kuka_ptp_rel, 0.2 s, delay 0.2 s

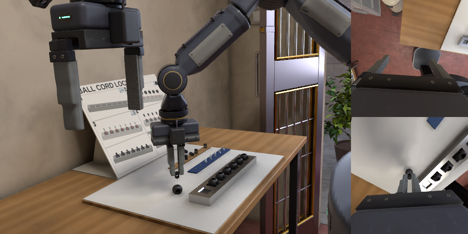R joints -24 56 -7 81 -17 51 84, 525 -33 71, 0 -1 -100, -79 -61 0, 10. L joints -4 9 -14 92 -18 77 -5, 417 342 297, 0 0 -100, 0 -100 0, 110. Torso joints 507. Camera 151 675 369, 45 -87 -20, -89 -45 -5

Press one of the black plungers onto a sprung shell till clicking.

R: PTP_REL {A1 0.02, A2 0.07, A3 0.02, A4 -0.19, A5 0.12, A6 0.25, A7 0.06}
R: GRIP(6.6)
